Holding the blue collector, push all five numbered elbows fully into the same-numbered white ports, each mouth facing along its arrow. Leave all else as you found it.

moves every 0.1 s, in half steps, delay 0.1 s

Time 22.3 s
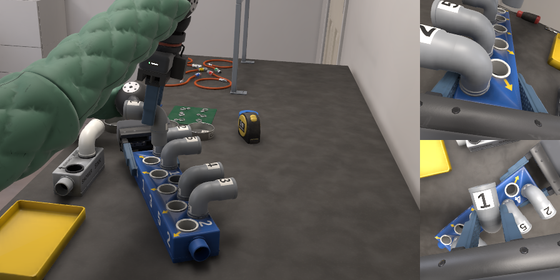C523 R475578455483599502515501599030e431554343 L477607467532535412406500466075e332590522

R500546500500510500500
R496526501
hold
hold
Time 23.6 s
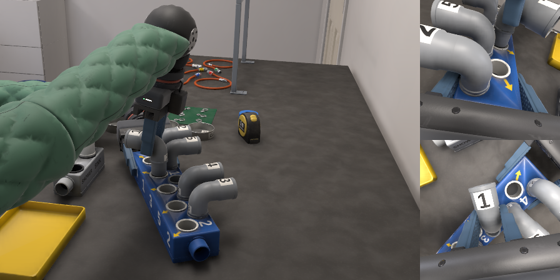C523 R476591455483599505527500596030e430558340 L477607467532535412406500466075e332590522

R500520500501500504500
R500524500501500506500
R500530500
R500532500
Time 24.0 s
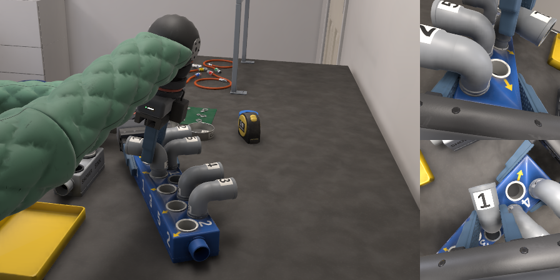C523 R476595455481598505527500596031e430559340 L477607467532535412406500466075e332590522

R500534498500500500500
hold
R500516498
R498504500499500496500
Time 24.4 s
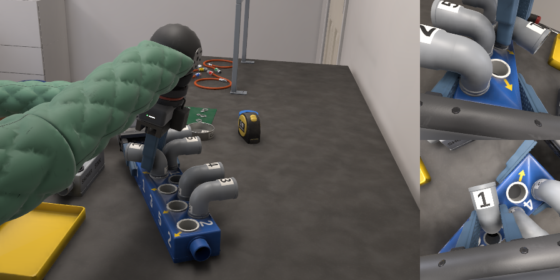C523 R476598455480598506527500596031e430560340 L477607467532535412406500466075e332590522

R498494500497500493500
R498490500
R496490499
hold
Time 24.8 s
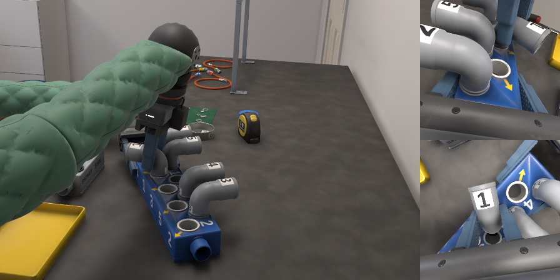C523 R476598455482598505527500596030e430560340 L477607467532535412406500466075e332590522

hold
R496490499500500498510
R496490499500500498504
hold
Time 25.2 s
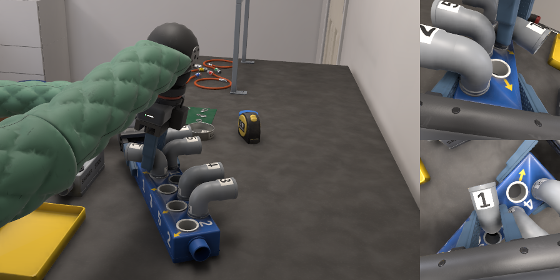C523 R476598455482598505527500596034e430560340 L477607467532535412406500466075e332590522

hold
hold
hold
R498482500500500500506
R498454500
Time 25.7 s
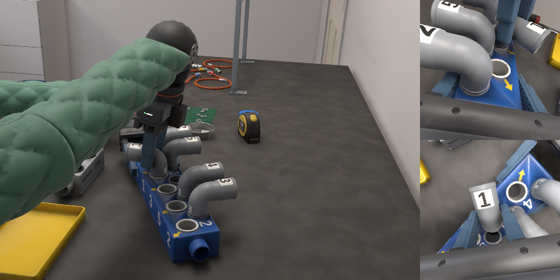C523 R476597455483598505527500596034e430560340 L477607467532535412406500466075e332590522

R498434500500490500500
R497430495498472500500
R498444489498452500500e506482523
R501462482500432500500
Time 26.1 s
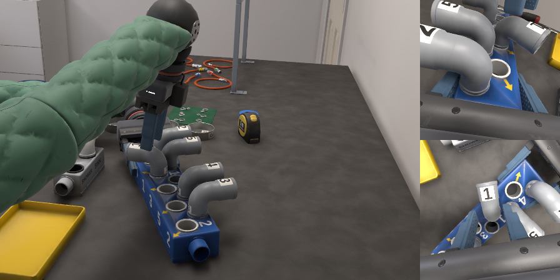C523 R476586454482598503518500598040e430557342 L477607467532535412406500466075e332590522

R508480473500416500500
R516492466500406500500
R521498461498398500500
R525498458498396498500
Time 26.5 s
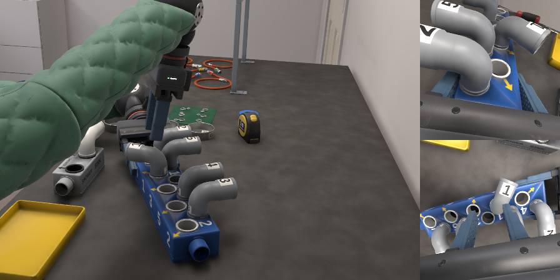C523 R478581449483598493461500592040e431555343 L477607467532535412406500466075e332591522

R527498458500396498500e499496496
R529496458500394500500
R531496462500394500500
R528498466500396500500
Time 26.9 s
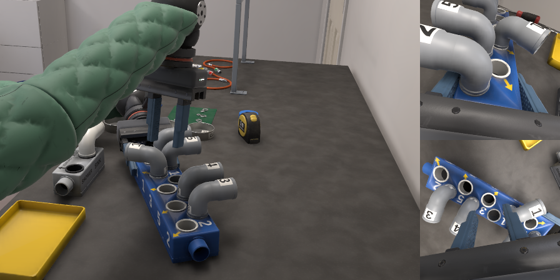C523 R484581440493598484408500539040e430555340 L477607467532535412406500466075e332591522

R528498466500396498500
R528498468500396498500
R527498472500396500500e490500476
R525498472500396500500
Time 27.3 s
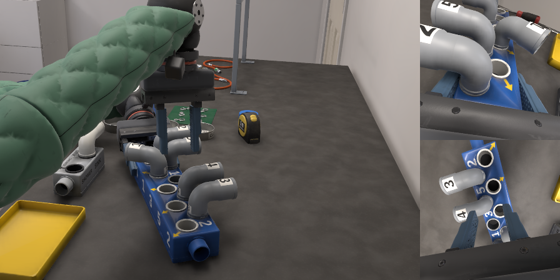C523 R491582433507598484407501464040e427556334 L477607467532535412406500466075e332591522

R525496472500396500500
R523498473500398500500
R520498475500396498500
R516502474500402498500
